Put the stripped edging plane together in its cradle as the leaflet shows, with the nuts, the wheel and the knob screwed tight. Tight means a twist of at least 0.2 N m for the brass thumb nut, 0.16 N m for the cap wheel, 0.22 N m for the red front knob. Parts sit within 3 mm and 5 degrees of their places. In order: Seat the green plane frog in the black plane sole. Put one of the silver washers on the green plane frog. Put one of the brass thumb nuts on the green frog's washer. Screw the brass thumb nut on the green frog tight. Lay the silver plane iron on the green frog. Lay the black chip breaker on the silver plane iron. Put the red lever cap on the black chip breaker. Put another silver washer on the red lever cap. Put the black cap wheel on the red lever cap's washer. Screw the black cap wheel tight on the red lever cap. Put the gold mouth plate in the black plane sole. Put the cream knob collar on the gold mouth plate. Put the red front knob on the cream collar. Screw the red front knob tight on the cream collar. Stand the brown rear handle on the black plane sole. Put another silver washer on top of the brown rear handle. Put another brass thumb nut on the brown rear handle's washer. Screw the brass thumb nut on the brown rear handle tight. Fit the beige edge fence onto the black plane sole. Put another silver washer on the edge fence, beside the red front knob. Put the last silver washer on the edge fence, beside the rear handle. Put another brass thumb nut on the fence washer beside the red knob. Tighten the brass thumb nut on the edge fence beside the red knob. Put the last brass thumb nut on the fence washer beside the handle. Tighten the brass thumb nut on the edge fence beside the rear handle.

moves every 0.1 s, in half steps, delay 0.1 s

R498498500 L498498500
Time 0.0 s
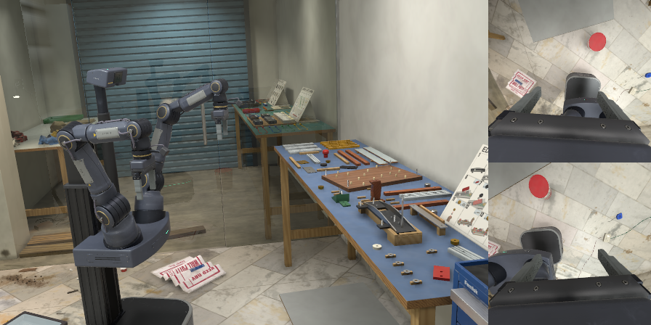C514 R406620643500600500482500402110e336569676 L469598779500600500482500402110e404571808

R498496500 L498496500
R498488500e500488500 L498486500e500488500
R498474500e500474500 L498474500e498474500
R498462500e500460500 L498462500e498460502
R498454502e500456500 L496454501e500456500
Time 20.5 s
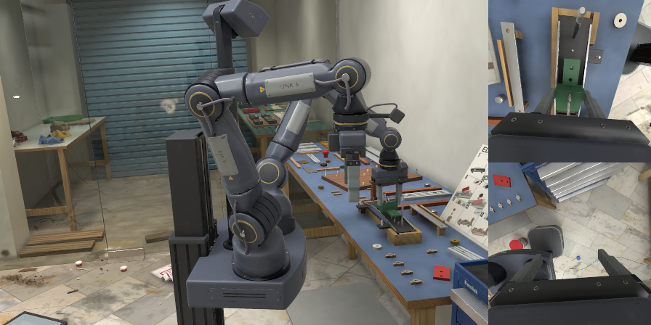C514 R549575477500600500484500401110e478524509 L616640631499600500401499490055e557533646

L499508502
L497508500
L499508502
L499508502
L499508502
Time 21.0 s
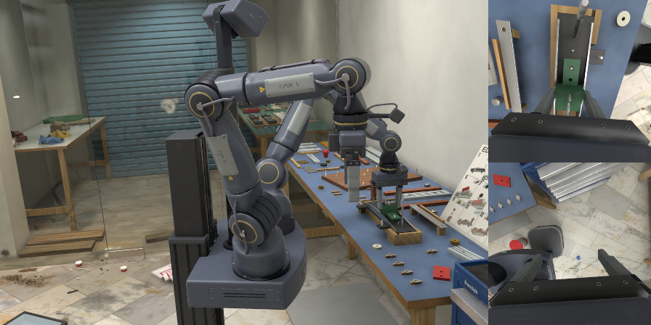C514 R549575477500600500484500401110e478524509 L617643631499600500401499490055e558533645

L497510500
L498510499
L498506499
L497502500
L497500500
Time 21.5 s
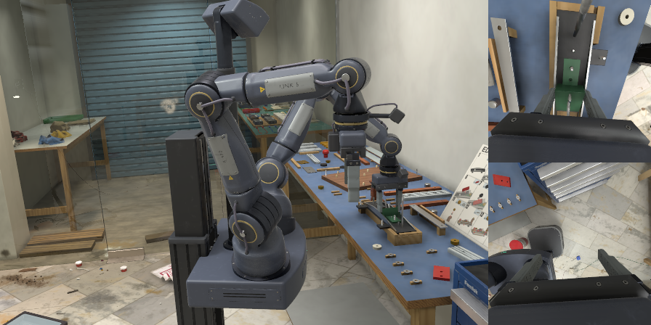C514 R549575477500600500484500401110e478524509 L616645631499600500401499490055e560534644

hold
hold
L499498502
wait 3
L498498499500500500515
L498498499500500500507
hold
hold
L499494502
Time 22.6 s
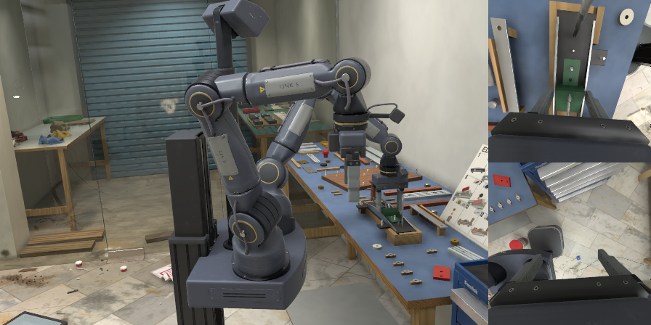C514 R549575477500600500484500401110e478524509 L616645631499600500401499490062e560534644

L499480502
L501460496500504500500
L502436484500514500500
L507416468500526500500
L512402451500540500500
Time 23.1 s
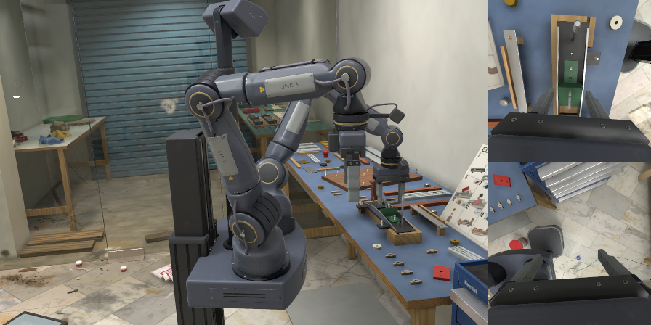C514 R549575477500600500484500401110e478524509 L618633628499600500400499499062e554531645

L516404437500550500500
L519416423500562500500
L521442417500566500500
L522468413498568499500
L522488416498568499500
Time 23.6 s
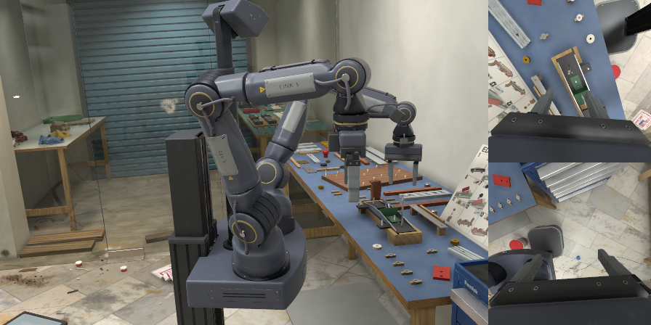C514 R549575477500600500484500401110e478524509 L623615609499600500414499550062e556531640

L522500416500570500500
L522514416500570500500
L520540415498568499500
L520570422498562499500
L516594437498552499500
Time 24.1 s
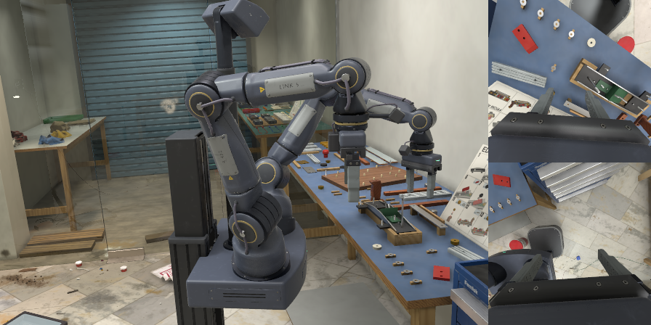C514 R549575477500600500484500401110e478524509 L629622587499600501457499590062e569539631

L513604447498544499500
L510598457498536499500
L508586466498530499500
L506568476498520499500
L503556487500512500500
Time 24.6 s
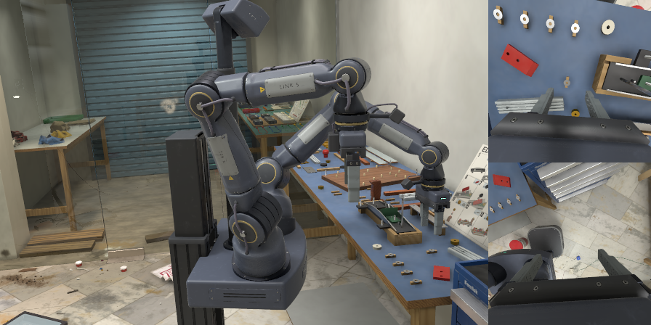C514 R549575477500600500484500401110e478524509 L632645577499600500487500599062e581551624

L499540494
L500524500
hold
hold
hold
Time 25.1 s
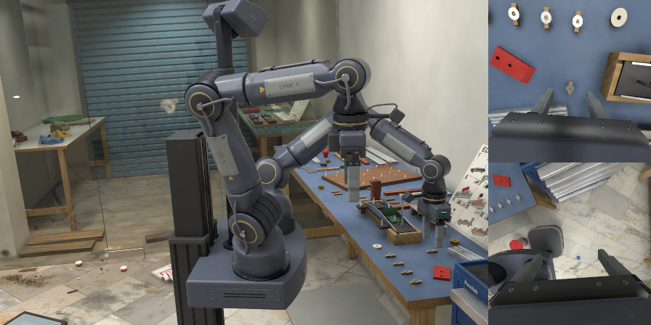C514 R549575477500600500484500401110e478524509 L632651576499600500489500599062e583554622

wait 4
L498500503
hold
hold
hold
L498508503500500497472
L499518504
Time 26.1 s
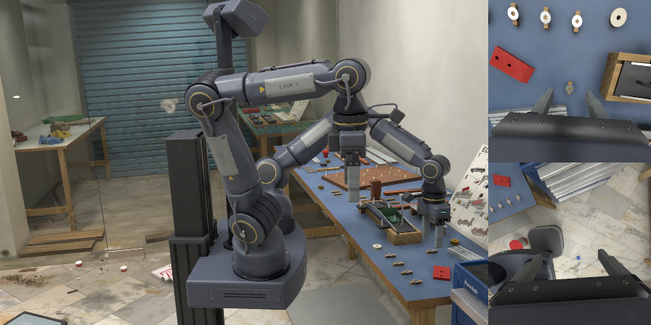C514 R549575477500600500484500401110e478524509 L632652576500600500489500599062e583553622

L499524504
L500526503
L499522502
L499516502
hold
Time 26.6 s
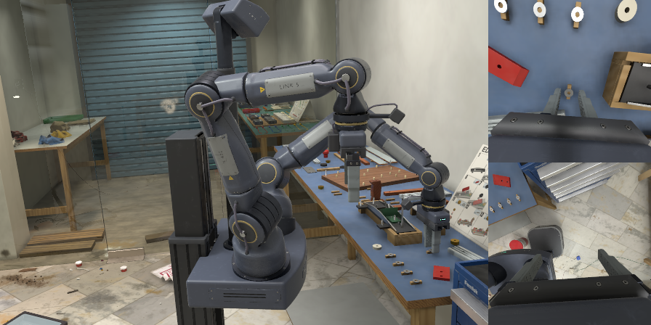C514 R549575477500600500484500401110e478524509 L632658576500600500489500599034e585556622

hold
hold
L497498500498500499466
hold
hold
hold
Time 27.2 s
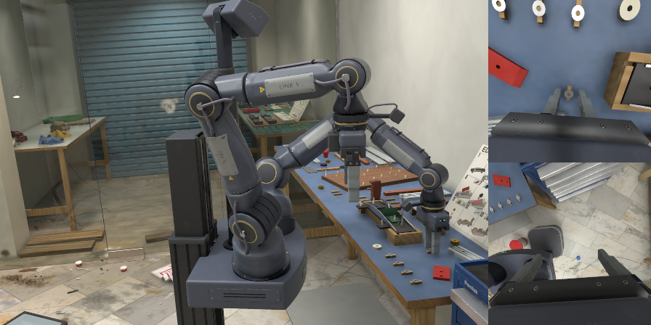C514 R549575477500600500484500401110e478524509 L632658576501600499489501599027e585556622

hold
hold
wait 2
L499482502
L494462505
L472442516500494500500e466454514
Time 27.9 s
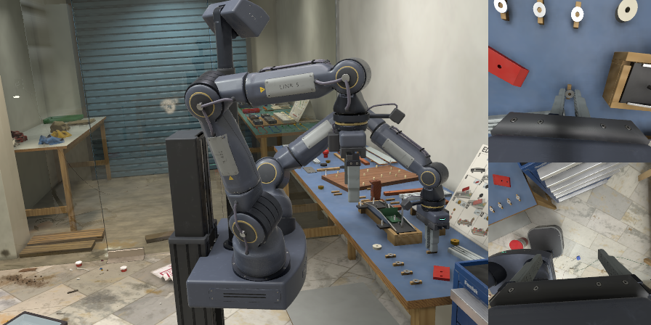C514 R549575477500600500484500401110e478524509 L632655577501600500489501599017e583554623

L443432532500488500500
L422424546500484500500
L409424556502480501500
L411434566502476501500
L423448570500472503500
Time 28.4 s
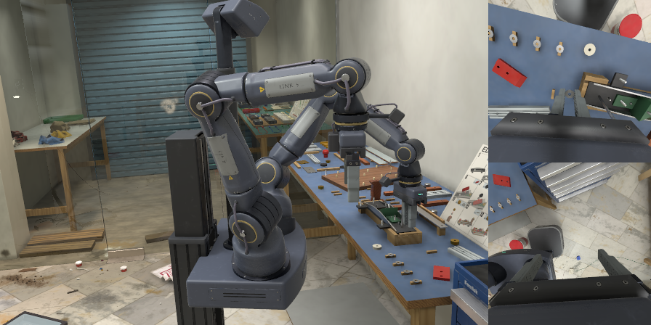C514 R549575477500600500484500401110e478524509 L614637588502600500474500597017e565536634

L444466566500472503500
L462482556500476503500
L477494543500480500500
L486498535500484500500
L491500544500480500500
